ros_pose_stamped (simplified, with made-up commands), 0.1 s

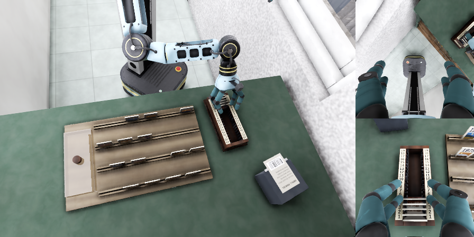R 579 -339 75, 44 -37 -82, -64 -77 0, 50, tips 19 -34 131, 19 33 131, -19 33 130, -19 -33 131. L 494 -4 336, 0 0 -100, 0 -100 0, 112, tips 19 66 131, 19 -66 131, -19 -66 131, -19 66 131. Base. Camera 556 -771 759, -14 38 -92, 84 54 10
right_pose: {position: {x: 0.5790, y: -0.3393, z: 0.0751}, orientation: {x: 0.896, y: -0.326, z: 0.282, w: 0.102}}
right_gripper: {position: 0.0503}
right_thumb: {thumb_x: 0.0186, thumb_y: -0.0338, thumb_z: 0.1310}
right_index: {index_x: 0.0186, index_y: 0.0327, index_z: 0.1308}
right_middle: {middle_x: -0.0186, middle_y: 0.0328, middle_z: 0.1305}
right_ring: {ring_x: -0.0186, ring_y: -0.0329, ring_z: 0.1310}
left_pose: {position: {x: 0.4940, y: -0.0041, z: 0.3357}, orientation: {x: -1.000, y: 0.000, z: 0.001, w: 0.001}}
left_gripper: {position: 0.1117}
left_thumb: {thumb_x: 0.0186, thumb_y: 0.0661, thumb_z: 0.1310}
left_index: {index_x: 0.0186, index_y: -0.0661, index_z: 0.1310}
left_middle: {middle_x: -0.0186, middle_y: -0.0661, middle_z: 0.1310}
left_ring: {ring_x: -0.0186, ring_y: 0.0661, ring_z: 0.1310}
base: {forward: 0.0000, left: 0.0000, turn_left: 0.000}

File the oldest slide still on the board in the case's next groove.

right_pose: {position: {x: 0.5785, y: -0.3439, z: 0.0962}, orientation: {x: 0.896, y: -0.326, z: 0.282, w: 0.102}}
right_gripper: {position: 0.0521}
right_thumb: {thumb_x: 0.0186, thumb_y: -0.0340, thumb_z: 0.1312}
right_index: {index_x: 0.0186, index_y: 0.0347, index_z: 0.1308}
right_middle: {middle_x: -0.0186, middle_y: 0.0348, middle_z: 0.1305}
right_ring: {ring_x: -0.0186, ring_y: -0.0349, ring_z: 0.1310}
left_pose: {position: {x: 0.4941, y: -0.0038, z: 0.3357}, orientation: {x: -1.000, y: 0.000, z: 0.001, w: 0.000}}
base: {forward: 0.0001, left: 0.0002, turn_left: 0.000}
